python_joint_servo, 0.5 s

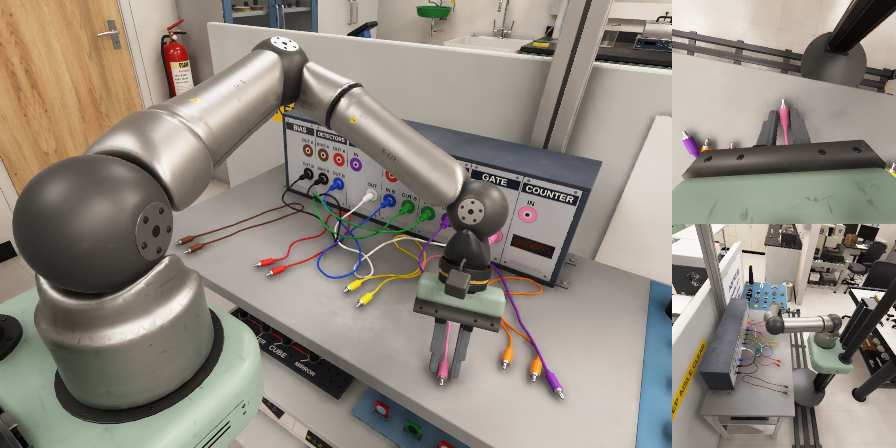R joints -24 80 -71 121 68 62 77, 320 -241 838, -36 -11 -93, -28 96 0, 18. Torso joints 571. Base. Camera -78 -336 1306, 69 50 -53, 59 -81 1
arm.servo_j([-0.420, 1.401, -1.246, 2.120, 1.190, 1.088, 1.348])
arm.gripper.move(0.018)
torso.move(0.571)
base.move(0.000, 0.000, 0.000)

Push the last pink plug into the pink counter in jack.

arm.servo_j([-0.418, 1.403, -1.241, 2.120, 1.194, 1.085, 1.348])
arm.gripper.move(0.000)
